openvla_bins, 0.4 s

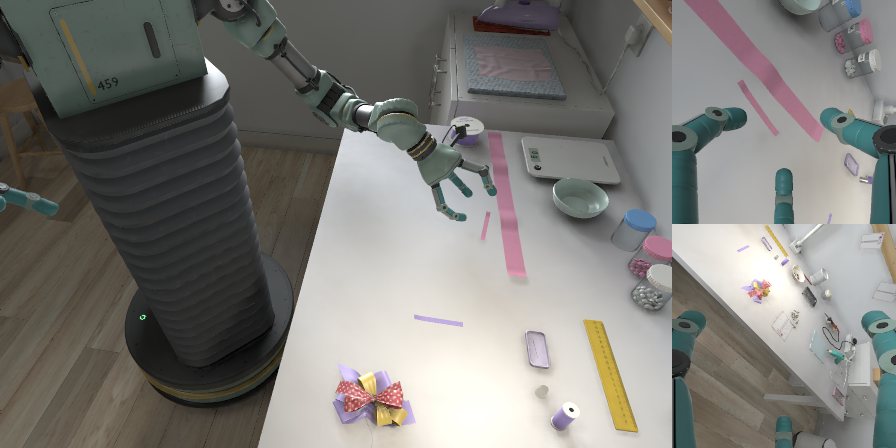R -370 14 481, 84 50 23, -1 43 -90, 142, tips 0 -82 147, 71 41 147, -71 41 147. L 292 -53 935, 72 64 27, 59 -37 -72, 74, tips 0 45 147, 39 -23 146, -39 -22 147. Camera 1469, -1 -69 -72

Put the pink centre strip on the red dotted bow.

128 128 128 128 128 128 255 128 128 128 128 128 128 128 128 128 131 127 133 128 128 128 134 128 128 128 128 128 128 128 128 128
